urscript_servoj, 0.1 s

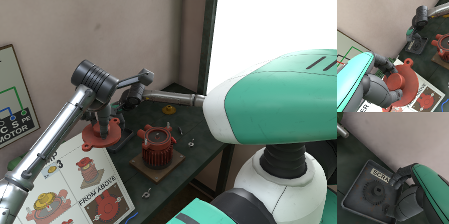R joints 79 16 -70 56 -131 57 -152, 708 -65 839, 0 0 -100, 98 22 0, 42, tips 15 19 124, 24 77 126, 6 75 125, -10 39 64, -21 39 59. L joints 119 60 -76 124 88 -85 49, 436 138 1128, 1 0 -100, -95 30 -1, 31, tips 15 -24 124, 23 -71 126, 6 -70 125, -10 -43 56, -22 -42 51. Torso joints 219. Base. Camera -48 386 1584, 57 -55 -61, -69 -72 2
servoj([1.3701, 0.2774, -1.2159, 0.9720, -2.2848, 0.9954, -2.6473]) # right
rq_move(144) # right
set_thumb([0.015, 0.019, 0.124]) # right
set_index([0.024, 0.077, 0.126]) # right
set_middle([0.006, 0.075, 0.125]) # right
set_ring([-0.010, 0.039, 0.064]) # right
set_little([-0.021, 0.039, 0.059]) # right
servoj([2.0850, 1.0494, -1.3300, 2.1709, 1.5423, -1.4908, 0.8548]) # left
rq_move(172) # left
set_thumb([0.015, -0.024, 0.124]) # left
set_index([0.023, -0.071, 0.126]) # left
set_middle([0.006, -0.070, 0.125]) # left
set_ring([-0.010, -0.043, 0.056]) # left
set_little([-0.022, -0.042, 0.051]) # left
set_torso([0.219])
set_base([0.000, 0.000, 0.0000])

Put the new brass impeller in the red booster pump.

servoj([1.3606, 0.4025, -1.2097, 1.0738, -2.3024, 1.0323, -2.5630]) # right
rq_move(143) # right
set_index([0.024, 0.076, 0.126]) # right
set_middle([0.006, 0.076, 0.125]) # right
set_ring([-0.010, 0.040, 0.065]) # right
set_little([-0.021, 0.040, 0.059]) # right
servoj([2.0873, 1.0480, -1.3280, 2.1689, 1.5447, -1.4936, 0.8543]) # left
rq_move(212) # left
set_thumb([0.019, -0.057, 0.112]) # left
set_index([0.022, -0.052, 0.119]) # left
set_middle([0.006, -0.054, 0.119]) # left
set_ring([-0.010, -0.044, 0.055]) # left
set_little([-0.021, -0.041, 0.051]) # left
set_base([0.000, 0.000, -0.0001])
